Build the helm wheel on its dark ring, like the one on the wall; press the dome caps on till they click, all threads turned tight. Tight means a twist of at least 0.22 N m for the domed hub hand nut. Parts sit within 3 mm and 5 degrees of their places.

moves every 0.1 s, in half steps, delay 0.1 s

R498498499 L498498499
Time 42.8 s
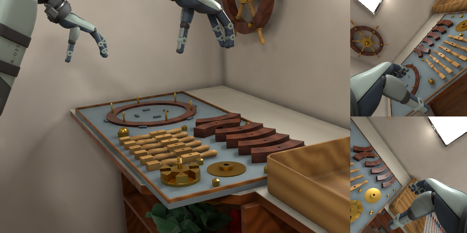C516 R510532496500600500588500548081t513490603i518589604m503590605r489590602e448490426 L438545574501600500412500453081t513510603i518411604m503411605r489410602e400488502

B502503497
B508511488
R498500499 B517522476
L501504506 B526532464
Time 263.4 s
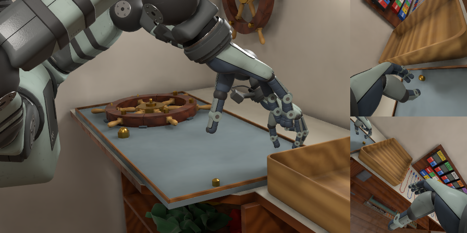C516 R521548415500600500598500521081t513490603i518589604m503590605r489590602e441521389 L557594514500600500405500530027t513480605i520441606m505441605r492466556e471520546

L501514496500498500500
hold
hold
hold
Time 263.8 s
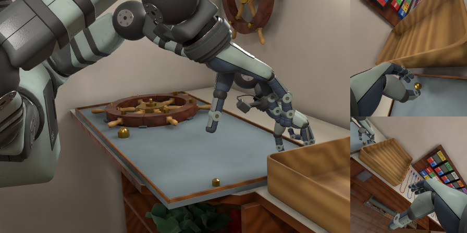C516 R521547416500600500598500521081t513490603i518589604m503590605r489590602e441521389 L558596513500600501404499529027t513480605i520441606m505441605r492466556e472521545

hold
hold
L499498504
L498498506
hold
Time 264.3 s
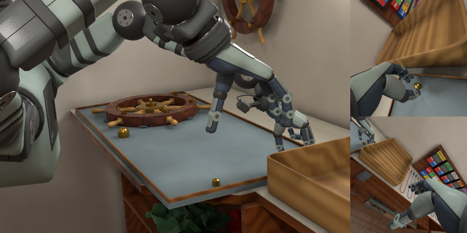C516 R521548415500600500598500521081t513490603i518589604m503590605r489590602e441521389 L558596513500600501404500529027t513480605i520441606m505441605r492466556e472521545

hold
hold
L497504503
L497510503498500499500
L496516502
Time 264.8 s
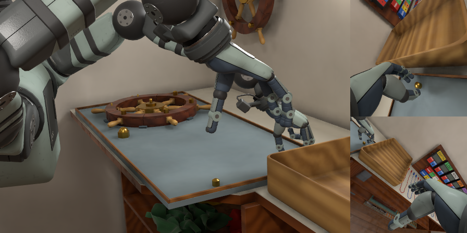C516 R521548415500600500598500521081t513490603i518589604m503590605r489590602e441521389 L558597513500600501404500529027t513480605i520441606m505441605r492466556e472522546

L496518502
L496518502
L499514502
hold
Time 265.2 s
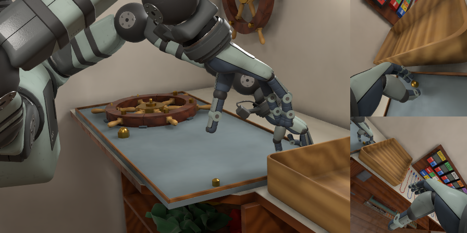C516 R521548415500600500598500521081t513490603i518589604m503590605r489590602e441521389 L557601513500600500404500529027t513480605i520441606m505441605r492466556e473523546

hold
L496498502
hold
hold
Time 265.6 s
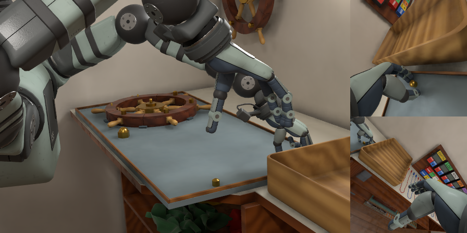C516 R521548415500600500598500521081t513490603i518589604m503590605r489590602e441521389 L557601513500600500404500529027t513480605i520441606m505441605r492466556e473523546

Lt500498500i500503500m500501500
Lt500494500i500506500m500505500
hold
Lt500495500i500506500m500505500
Lt500495500i500506500m500505500
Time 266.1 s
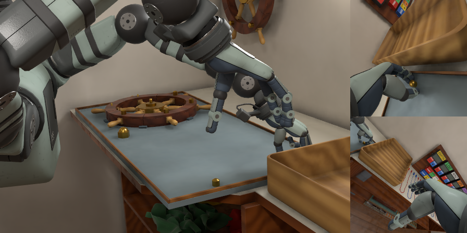C516 R521548415500600500598500521081t513490603i518589604m503590605r489590602e441521389 L557601513500600500404500529017t513475605i520446606m505445605r492466556e473523546

Lt500495500i500506500m500505500
Lt500495500i500506500m500505500
Lt500498499i499502499m500500499
Lt500493498i499503499m500502499r500500499
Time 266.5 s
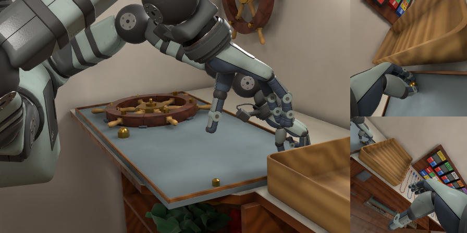C516 R521548415500600500598500521081t513490603i518589604m503590605r489590602e441521389 L557601513500600500404500529010t513473605i521451606m505449606r492466556e473523546

Lt501489496i499504498m500504498r500500497
L497496503i499505498
L496484505t501489497i499506498m500506498
L492472509501498498500t501490497r500500498
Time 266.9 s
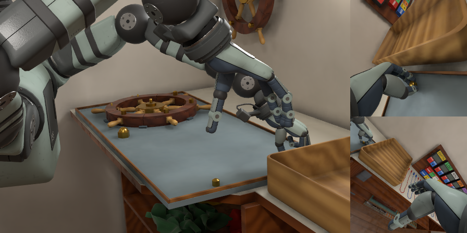C516 R521548415500600500598500521081t513490603i518589604m503590605r489590602e441521389 L557601514500600500404500529009t513471604i520451606m505449605r492466553e472523546

L479462532501496498500r500500498
L461460559500494500500r500500498
L448468584498492499500
L439482601498492499500r500500498
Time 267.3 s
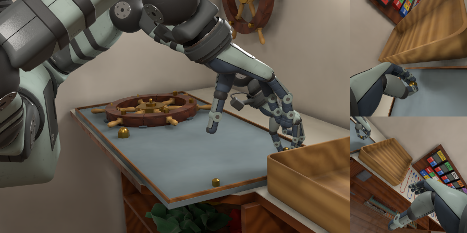C516 R521548415500600500598500521081t513490603i518589604m503590605r489590602e441521389 L552594522501600500403501526008t513471604i520452606m505449605r492466551e467512553

L434490607500492500500
L434492607500490500500
L436492605500490500500r500499498
L436492605500490500500
